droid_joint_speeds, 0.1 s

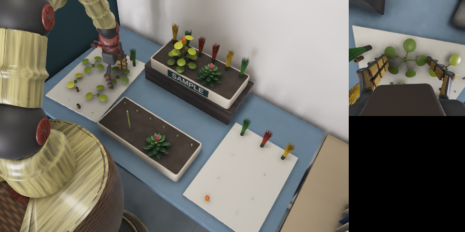R joints -29 49 37 68 0 26 101, 575 299 19, 0 0 -100, -95 -30 0, 114. Torso joints 380. Base. Camera -54 -436 1053, 48 32 -82, 58 -81 3

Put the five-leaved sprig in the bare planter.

[0.00, -0.14, 0.00, 0.09, 0.00, 0.04, 0.00, 0.17, 0.000, 0.000, 0.000, 0.00]
